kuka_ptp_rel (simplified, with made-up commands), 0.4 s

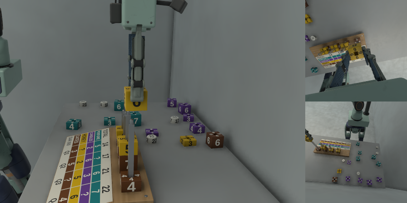R joints 77 48 50 74 -36 74 -22, 422 -439 1066, 1 1 -100, -8 -100 -1, 43. Torso joints 416. Base. Camera 308 -993 1197, 25 93 -27, 97 -25 4

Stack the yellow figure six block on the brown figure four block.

PTP_REL {A1 1.07, A2 0.26, A3 -0.35, A4 1.29, A5 -0.41, A6 -1.56, A7 -0.27}
GRIP(33.1)
